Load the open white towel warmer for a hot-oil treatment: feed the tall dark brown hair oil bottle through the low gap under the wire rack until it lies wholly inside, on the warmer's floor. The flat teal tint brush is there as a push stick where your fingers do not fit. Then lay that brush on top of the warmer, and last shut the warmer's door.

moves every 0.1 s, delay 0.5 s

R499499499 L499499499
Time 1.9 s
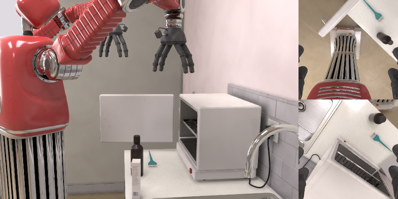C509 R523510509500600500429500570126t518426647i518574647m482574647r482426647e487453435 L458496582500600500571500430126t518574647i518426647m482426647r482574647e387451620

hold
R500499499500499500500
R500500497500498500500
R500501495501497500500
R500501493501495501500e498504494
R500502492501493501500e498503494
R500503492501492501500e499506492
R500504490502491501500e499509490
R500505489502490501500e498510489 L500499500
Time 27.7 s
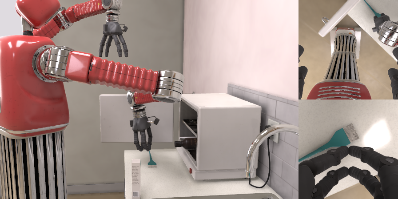C509 R496602555516599498463504407000t518494646i518508646m482507646r482494646e516523482 L458496582500600500571500430126t518574647i518426647m482426647r482574647e387451620

R504503510502520502500t500483501i500515501m500516501r500483501
R506504514503526503500i500513501m500514501
R507504516503530503500
R507504516503531504500t500498500i500503500m500503500r500497500
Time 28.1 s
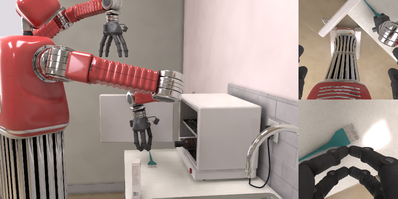C509 R496603555515599497462503407000t518494646i518508646m482507646r482494646e516523482 L458496582500600500571500430126t518574647i518426647m482426647r482574647e387451620

R507504516503531503500
R506505516503530503500
R507505516504530503500e497506508
R507507515504529503500e497506507
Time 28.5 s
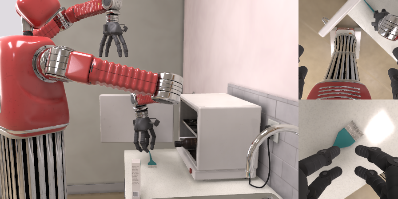C509 R498605560511599496434504425028t518478647i518521647m482521647r482478647e515526486 L458496582500600500571500430126t518574647i518426647m482426647r482574647e387451620

R505514511502523503500
R503521507502516502500
R501522504501508500500
R500518501
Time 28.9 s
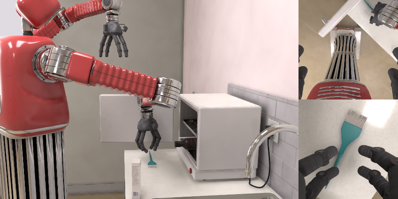C509 R501607566505600497410503457030t518477647i518523647m482523647r482477647e514530490 L458496582500600500571500430126t518574647i518426647m482426647r482574647e387451620

R499509499
hold
hold
R500500500501500500500t500502500i500498500m500497500r500503500
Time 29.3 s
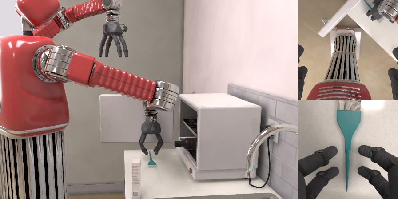C509 R503615572500600500400500492030t518477647i518523647m482523647r482477647e512535493 L458496582500600500571500430126t518574647i518426647m482426647r482574647e387451620

R500503500t500505500i500495500m500494500r500506500
R500504499t500505500i500495500
R499503499t500505500i500495500m500494500r500506500
R499501500t500505500i500495500m500494500r500506500
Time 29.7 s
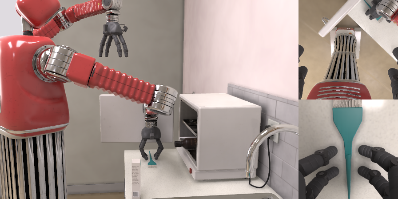C509 R503618572500600500400500492030t518477647i518523647m482523647r482477647e511536494 L458496582500600500571500430126t518574647i518426647m482426647r482574647e387451620

Rt500505500i500495500m500494500r500506500
Rt500505500i500495500m500494500r500506500
Rt500505500i500495500m500494500r500506500
Rt500505500i500495500m500494500r500506500
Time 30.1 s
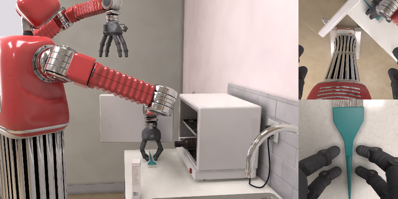C509 R504620572500600501400500492021t518482647i518519647m482517647r482482647e511537493 L458496582500600500571500430126t518574647i518426647m482426647r482574647e387451620

Rt500505500i500495500m500494500r500506500
Rt500505500i500495500m500499499r500501499
Rt500503499i500496499m500495498r500505498
Rt500506497i500491496m500490495r500510495
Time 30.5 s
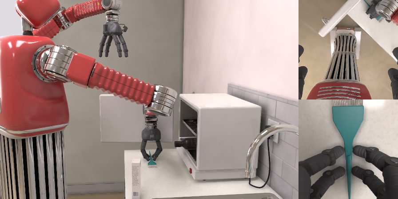C509 R504620572500600501400500492010t518488647i518514647m482511647r482488647e511537493 L458496582500600500571500430126t518574647i518426647m482426647r482574647e387451620

hold
R499501497i500491496r500508497
R499500491m500492497
R500498485
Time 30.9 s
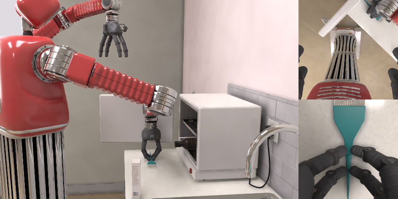C509 R504620572500600501400500492004t518492647i518511647m482509647r482491647e511537493 L458496582500600500571500430126t518574647i518426647m482426647r482574647e387451620

R501498481
R501500481
R500501487m500493497r500507497
R500501494
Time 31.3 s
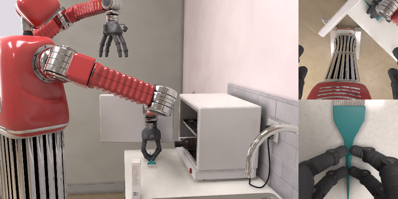C509 R503620571500600501400500492002t518492647i518510646m482507646r482492646e511537492 L458496582500600500571500430126t518574647i518426647m482426647r482574647e387451620

hold
hold
Rt500503499i500496499m500494498r500506498
R500499498t500501499i500499499m500498499r500502499
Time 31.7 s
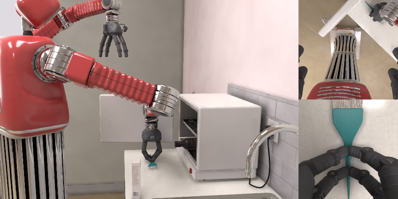C509 R504619565500600501400500492000t518494646i518507645m482506646r482494646e512536486 L458496582500600500571500430126t518574647i518426647m482426647r482574647e387451620

R499498498t500499500i500501500m500501500r500499500
R499498499
R499498506t500495501i500505501m500505500r500495500
R499498513t500491501i500509501m500508500r500492500
R498498519t500487500i500512501m500512500r500489500
R497499522t500490501i500511501m500511501r500490501
R498499522t500494500i500506500
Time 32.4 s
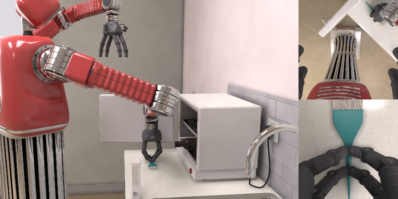C509 R504619565500600500400500492000t518493646i518508645m482507646r482493646e512535486 L458496582500600500571500430126t518574647i518426647m482426647r482574647e387451620

R498500520i500502500r500496500
R499502513
R499505506
hold
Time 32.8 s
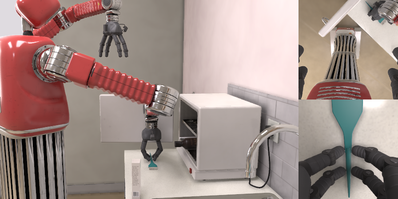C509 R504619571500600500400500492018t518483646i518517646m482515646r482484646e511536493 L458496582500600500571500430126t518574647i518426647m482426647r482574647e387451620

Rm500501500
hold
hold
Rt500503500i500498500m500497500r500503500
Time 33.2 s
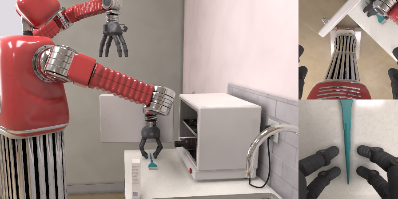C509 R503620578500600500400500492026t518479646i518521646m482521647r482479646e509538499 L458496582500600500571500430126t518574647i518426647m482426647r482574647e387451620

Rt500504500i500496500m500496500r500504500
Rt500504500
Rt500504500i500496500m500496500r500504500
Rt500504500i500496500m500496500r500504500
Rt500504500m500496500r500504500
Rt500504500i500496500m500496500r500504500
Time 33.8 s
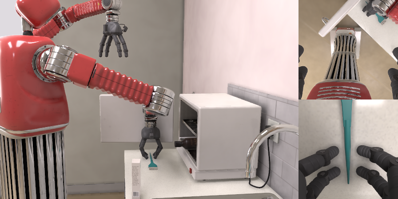C509 R503620578500600500400500492024t518480646i518520646m482519646r482480646e509538500 L458496582500600500571500430126t518574647i518426647m482426647r482574647e387451620

Rt500504500i500496500m500496500r500504500
Rt500505500m500496500r500504500
Rt500505500i500496500m500496500r500504500
Rt500505500i500496500m500496500r500504500
